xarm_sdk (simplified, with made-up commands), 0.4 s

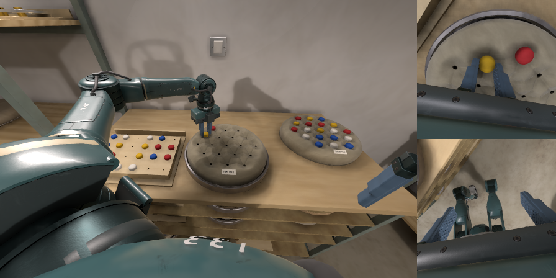R 323 -141 272, 0 0 -100, 0 -100 0, 110. L 490 356 95, -1 0 -100, 92 -39 -1, 26. Base. Head 36 40. Camera 98 51 474, 62 45 -64, 59 -80 0
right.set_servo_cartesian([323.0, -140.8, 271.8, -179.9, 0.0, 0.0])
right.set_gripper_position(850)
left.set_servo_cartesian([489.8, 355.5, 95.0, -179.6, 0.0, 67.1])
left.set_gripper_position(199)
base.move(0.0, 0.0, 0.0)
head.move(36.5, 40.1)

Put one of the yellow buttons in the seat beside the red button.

left.set_servo_cartesian([489.8, 355.2, 93.1, -179.6, 0.0, 67.1])
left.set_gripper_position(315)
